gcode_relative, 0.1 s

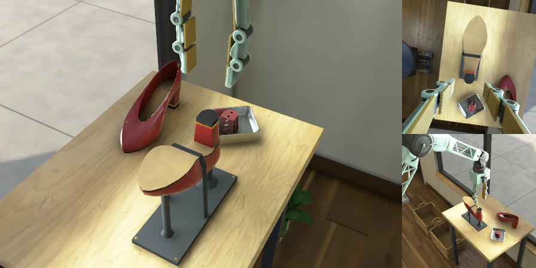R 879 68 1096, 0 0 -100, 100 0 0, 70. Camera 591 616 1493, 36 -65 -67, -87 -49 1

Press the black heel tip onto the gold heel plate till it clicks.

M2
